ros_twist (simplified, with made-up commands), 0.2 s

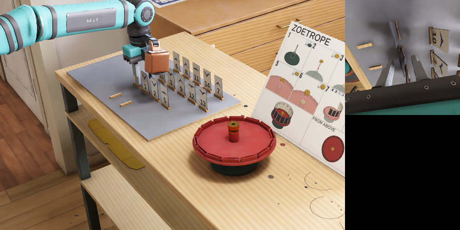R 675 251 66, 0 0 -100, 99 17 0, 39. Camera 178 -1332 888, 30 81 -51, 92 -39 -8

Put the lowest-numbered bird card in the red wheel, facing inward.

twist: {linear: {x: -0.002, y: 0.003, z: -0.002}, angular: {x: 0.03, y: -0.02, z: 0.00}}
gripper: {position: 0.000}
